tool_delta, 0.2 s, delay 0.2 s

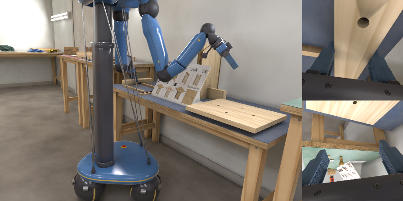R 426 90 1104, 64 74 -21, 29 2 96, 94. L -148 346 2047, 30 92 24, -62 0 78, 60. Base. Camera 1089, 1 26 97, 100 -4 0

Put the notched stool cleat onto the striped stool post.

R500500500 L493497485500500500488 B500500500
